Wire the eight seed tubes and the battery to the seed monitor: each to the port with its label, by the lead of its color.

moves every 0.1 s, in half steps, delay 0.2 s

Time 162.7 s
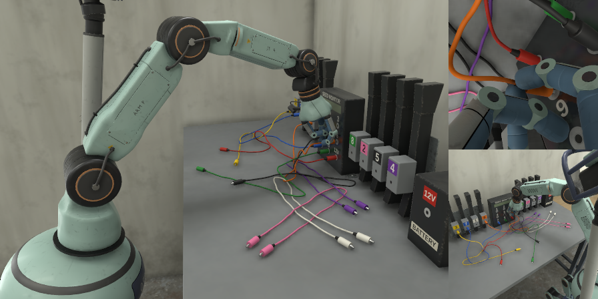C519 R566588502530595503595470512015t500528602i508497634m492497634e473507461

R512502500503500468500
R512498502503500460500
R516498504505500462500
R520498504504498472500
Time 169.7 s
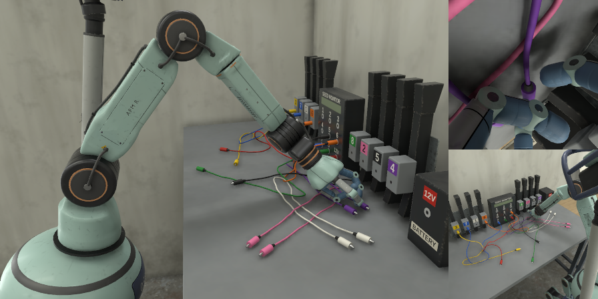C519 R573611449567571476567429477036t500529602i521512633m479512633e473504449

Rt500499501
Ri498498501m502499501
Ri488493503m512493503
Ri486492500m513492500
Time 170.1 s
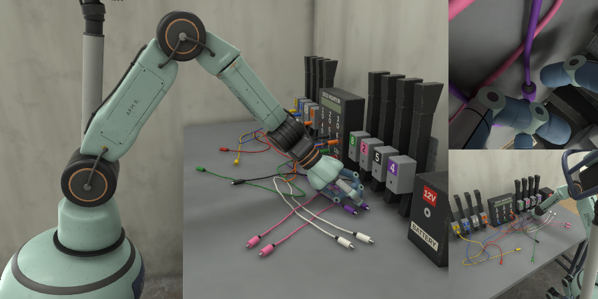C519 R573611449567571476567429476036t500529601i521512633m480512633e473504449

Ri485491497m515491498
Ri483490492m516491493
Ri483490490m517492491
R500504500500500500500i482491488m518493489
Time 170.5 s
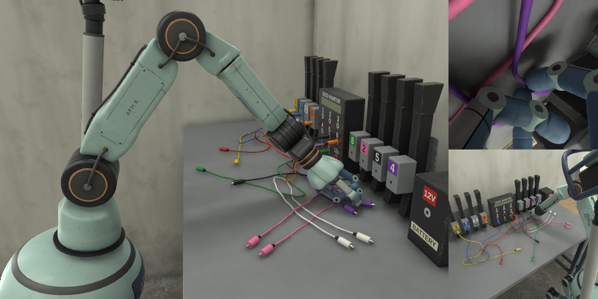C519 R573611449567571476567429476018t500529602i510505636m490504635e473504449

Rm518494489
Ri482493487
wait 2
R498506498504500514500
R496506498510502526500
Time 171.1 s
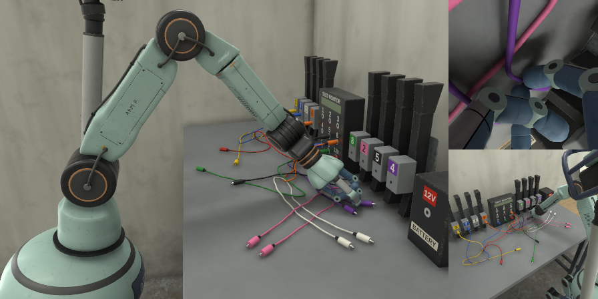C519 R573610449567570476566429476017t500528602i510503637m491502636e473504449

R496504498512502530500
R496504498512500530500
R496504500512498530500
R496504500511500532500
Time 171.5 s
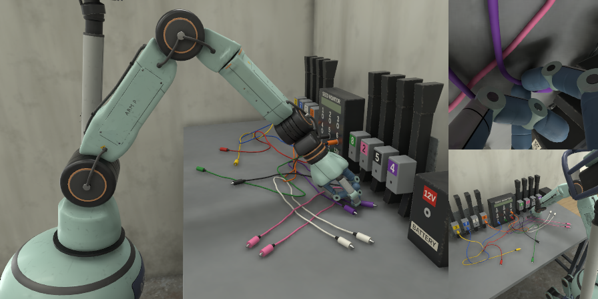C519 R572611448554582480577443472013t500528602i508502635m494501634e474504448

R496504500513500534500
R498504500513498532500m514496491
R498504502510498524500m515495491
Ri484496489
